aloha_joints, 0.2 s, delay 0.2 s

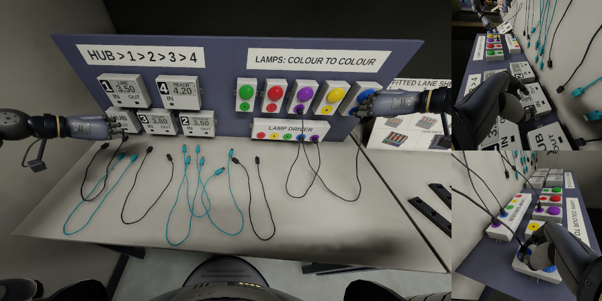R joints 84 83 -75 84 130 -56 -112, 579 -469 1023, 75 -5 -66, 7 100 0, 4, tips 17 34 124, 16 62 126, 6 45 62, -10 43 56, -22 42 51. L joints 42 88 -42 103 130 -46 -113, 532 382 969, 74 -5 -67, 7 100 0, 17, tips 15 -24 124, 15 -70 125, 6 -43 74, -10 -40 66, -21 -40 59. Torso joints 618. Base. Head 0 48. Camera 129 0 1328, 67 0 -74, 0 -100 0
[0.726, 1.529, -0.725, 1.799, 2.268, -0.806, -1.980, 0.18, 0.015, -0.024, 0.124, 0.015, -0.070, 0.125, 0.006, -0.043, 0.074, -0.010, -0.040, 0.066, -0.021, -0.040, 0.059, 1.463, 1.450, -1.312, 1.473, 2.266, -0.974, -1.960, 0.04, 0.017, 0.034, 0.124, 0.016, 0.062, 0.126, 0.006, 0.045, 0.062, -0.010, 0.043, 0.056, -0.022, 0.042, 0.051, 0.618, 0.000, 0.000, 0.000, 0.001, 0.838]

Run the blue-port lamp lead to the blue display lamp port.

[0.726, 1.529, -0.725, 1.799, 2.269, -0.806, -1.980, 0.18, 0.015, -0.024, 0.124, 0.016, -0.069, 0.125, 0.006, -0.043, 0.075, -0.010, -0.040, 0.066, -0.022, -0.040, 0.059, 1.463, 1.451, -1.312, 1.474, 2.265, -0.972, -1.958, 0.13, 0.016, 0.028, 0.124, 0.015, 0.066, 0.126, 0.006, 0.044, 0.066, -0.010, 0.042, 0.059, -0.021, 0.040, 0.054, 0.618, 0.000, 0.000, 0.000, 0.000, 0.838]
